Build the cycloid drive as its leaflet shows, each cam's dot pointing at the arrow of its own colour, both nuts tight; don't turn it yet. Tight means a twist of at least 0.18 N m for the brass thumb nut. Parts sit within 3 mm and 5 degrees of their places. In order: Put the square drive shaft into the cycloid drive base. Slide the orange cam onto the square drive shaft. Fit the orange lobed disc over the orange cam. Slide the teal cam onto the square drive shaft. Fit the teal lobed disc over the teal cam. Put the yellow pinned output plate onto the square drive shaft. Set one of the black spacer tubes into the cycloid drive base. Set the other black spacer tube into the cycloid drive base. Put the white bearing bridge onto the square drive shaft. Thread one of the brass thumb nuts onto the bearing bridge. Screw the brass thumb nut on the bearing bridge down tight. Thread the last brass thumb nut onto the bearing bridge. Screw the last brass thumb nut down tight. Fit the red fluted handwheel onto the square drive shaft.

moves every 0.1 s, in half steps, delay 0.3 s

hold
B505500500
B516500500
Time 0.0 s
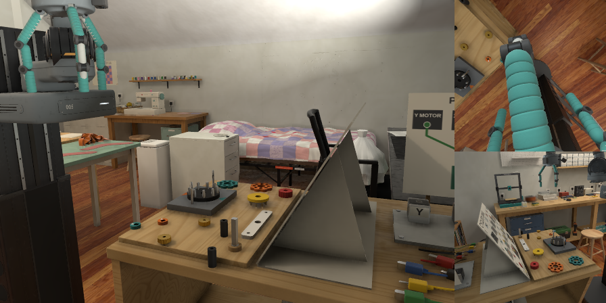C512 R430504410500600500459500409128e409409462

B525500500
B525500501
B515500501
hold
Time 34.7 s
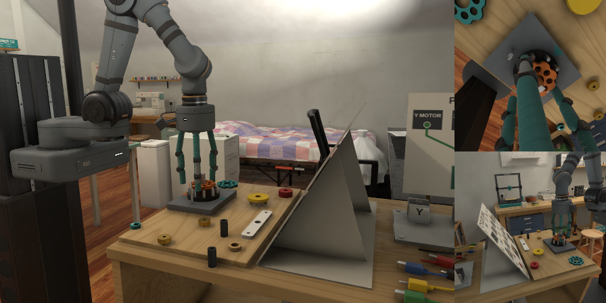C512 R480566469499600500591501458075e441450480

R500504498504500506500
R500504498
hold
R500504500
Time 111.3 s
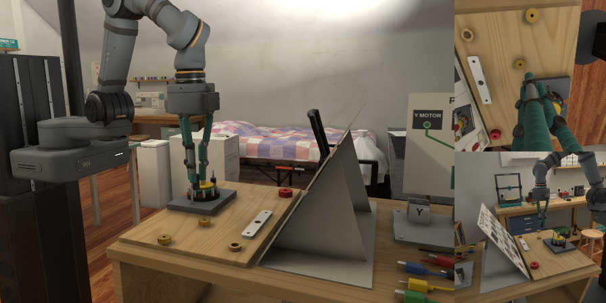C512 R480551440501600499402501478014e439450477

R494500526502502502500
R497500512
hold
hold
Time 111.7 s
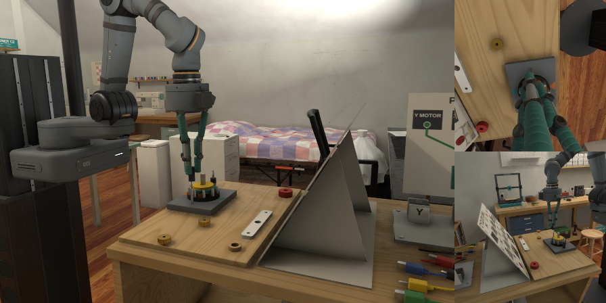C512 R477552453500600499402500481014e435449484

hold
R500502500
R500506500
R500508500
R500508500
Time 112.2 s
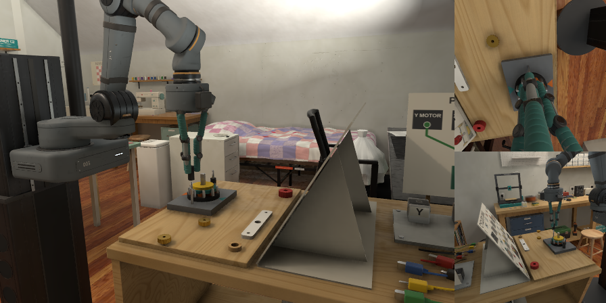C512 R477552454500600500402500481014e435449484

R500508500
R500506500
hold
hold
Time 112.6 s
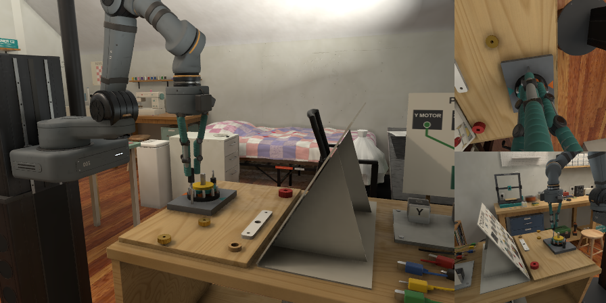C512 R477554454500600500402500481014e436449484

hold
R500506500
R500514500
R500520500
R500526498
R500532500
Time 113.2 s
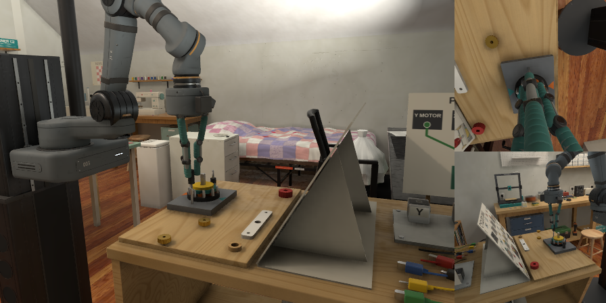C512 R477555454500600500402500481014e437449483

R500534500
R500532500
R500528500
R500522500
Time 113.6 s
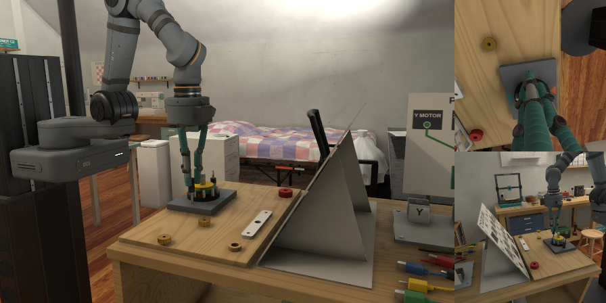C512 R477561454499600500402499481014e441451481

R500514500
R500506500
hold
hold
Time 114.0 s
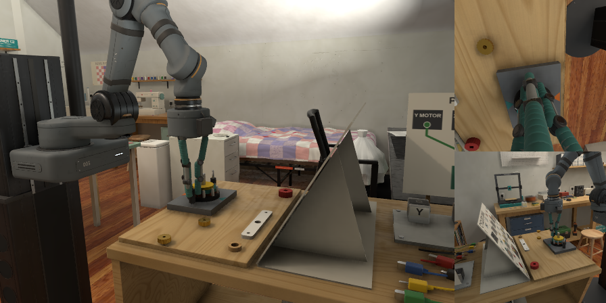C512 R477567454500600500402500481014e443452479

R500500500500500500510
R500500500500500500508
hold
hold
hold
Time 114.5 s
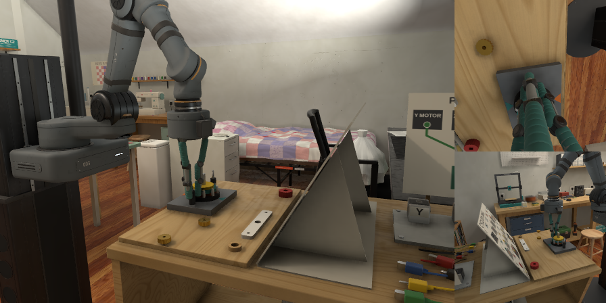C512 R477567454500600500402500481017e443452479

hold
R500492500
R500480500
R500464500
R504452496500500500505
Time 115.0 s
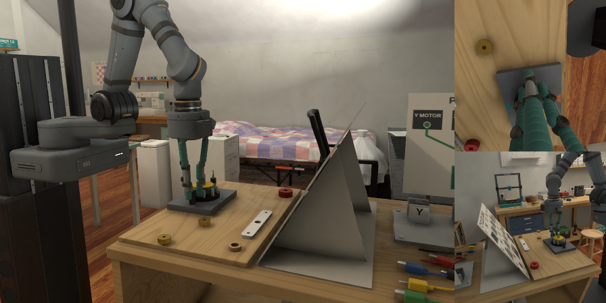C512 R477567454500600500402500481023e443452479

R519448489500494500500
R534450478500490500512
R555466466500484500500
R569486457502478500515
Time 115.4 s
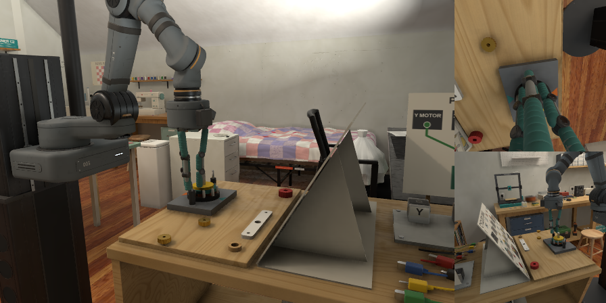C512 R478558453500600499402500481027e439450482

R578514451502476500500
R582538450500474500512
R584550450500474498500
R582552450498474498500
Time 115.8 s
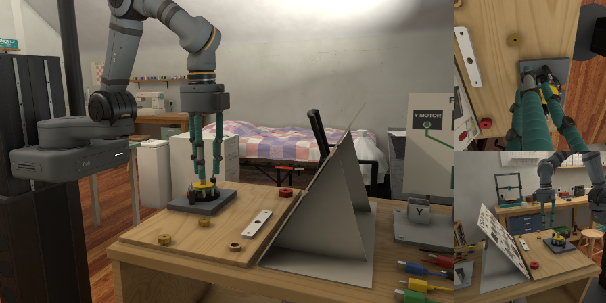C512 R490552446500600500405500468044e448454473

R574550451498476498500
R565544459498480496500
R548534471498486496500
R529522482500492496500
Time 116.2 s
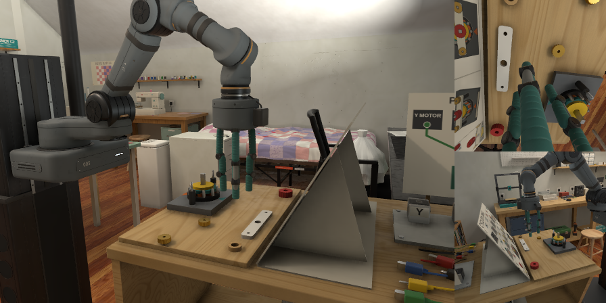C512 R508563435498600500413498450052e464468462

R515510491
R504502496498498498500
hold
hold
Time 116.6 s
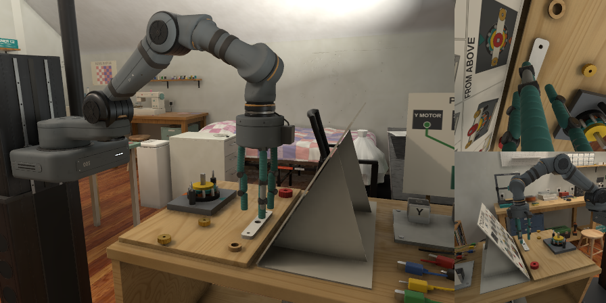C512 R516569429499600500418500442052e469475457

R500506500
R500510498
R500514500
R500518500
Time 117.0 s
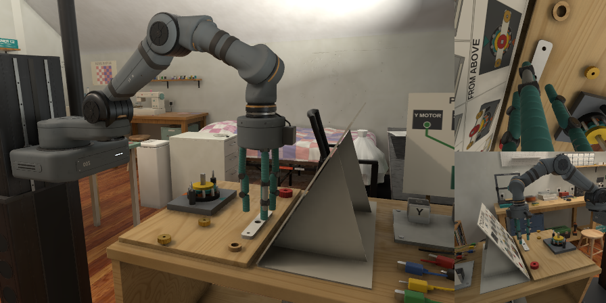C512 R517569429500600499419500442052e469475458

R500520500
R500518500
R500516500
R500512500
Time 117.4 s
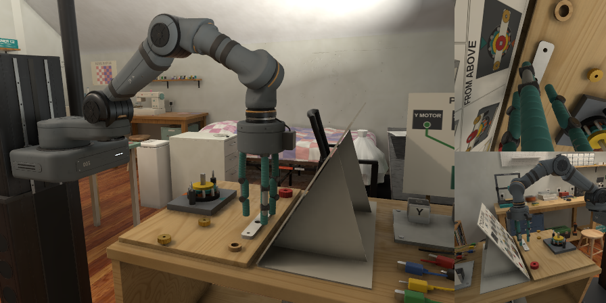C512 R517573429500600500419500442052e470477457

hold
hold
hold
R500500500500500498484
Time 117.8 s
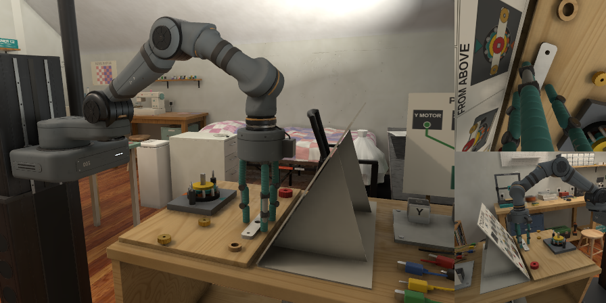C512 R517576429500600500419499442052e471478457

hold
hold
hold
hold
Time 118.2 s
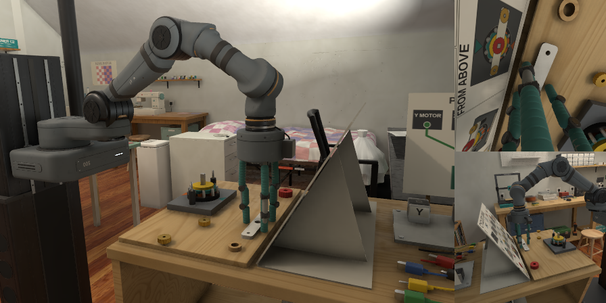C512 R517576429501600500419500442047e470477457

hold
R500500500500500500496
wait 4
R498490502
R496476506
R485460519
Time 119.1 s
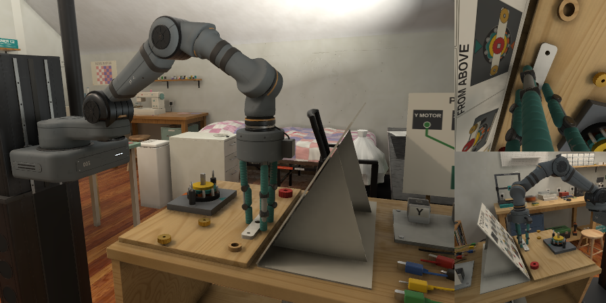C512 R517576429501600500419500442039e470477457

R472448532500500502500
R456440551
R445438566
R437442574
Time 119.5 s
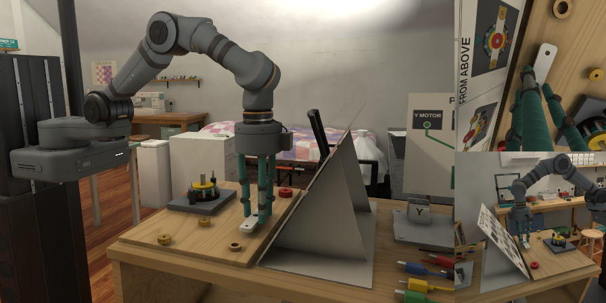C512 R514569432501600499419501442039e466470461

R434450578e441448568
R434466576
R434482576
R439496570
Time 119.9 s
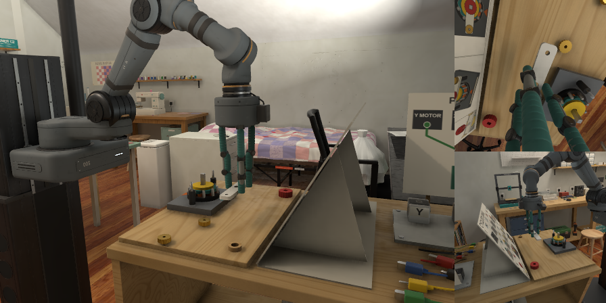C512 R502556446502600499419501442039e453456475

R448504560
R463508543
R478508527
R491506511
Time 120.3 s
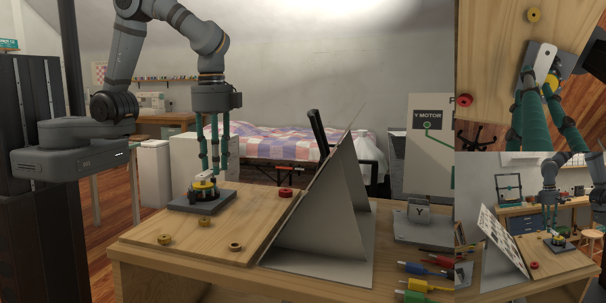C512 R489553462501600499419500442039e441450487

R498502502
hold
hold
hold
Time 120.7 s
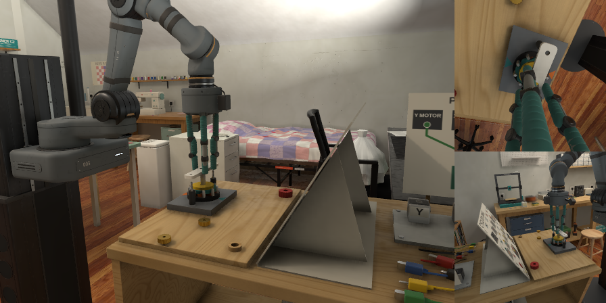C512 R484554467500600499419500442039e439449489

R500502500
R500504500
R500508500
R500510500
R502508500
